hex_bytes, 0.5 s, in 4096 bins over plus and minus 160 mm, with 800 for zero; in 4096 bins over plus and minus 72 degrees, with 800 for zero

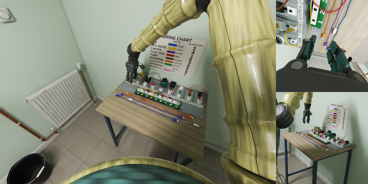R -51 506 679, -11 99 6, -47 0 -88, 45. Base. Camera 685, 0 69 72, 100 0 0

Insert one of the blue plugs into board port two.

524B29AC28065238168CB800800800
